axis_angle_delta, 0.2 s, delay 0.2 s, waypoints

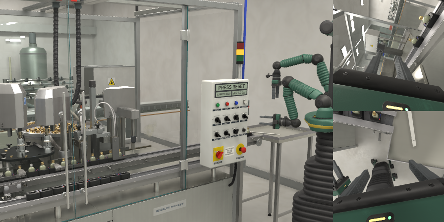R 492 -196 1330, 1 0 -100, 0 -100 0, 108. L 523 89 1176, 100 0 -1, -1 0 -100, 40. Base. Camera -277 2988 1693, 49 -86 -15, -87 -50 0

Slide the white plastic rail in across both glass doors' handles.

right position: -0.4 0.0 0.2; rotation: 0.46 -0.86 0.23 0.4
left position: -0.4 0.0 0.1; rotation: -0.43 -0.86 0.28 0.2
base: 5.7 -5.4 -8.0
